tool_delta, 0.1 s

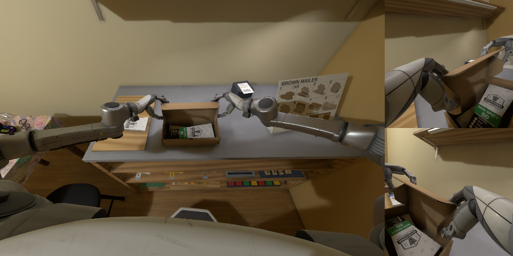R 123 492 493, -58 80 15, -38 -43 82, 57, tips 13 14 134, 25 87 136, 7 87 135, -11 88 131. L -143 491 480, 56 80 19, -31 42 -85, 58, tips 13 -14 134, 25 -88 136, 7 -87 135, -11 -88 131. Base. Head 5 53. Camera 1490, 0 80 60, 100 0 0

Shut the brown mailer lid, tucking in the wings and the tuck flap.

R502495503497498497499t500502500i500500500m500500500r500500500 L502505503504499503498t500498500i500501499m500500500r500500500 B500500500 E501500
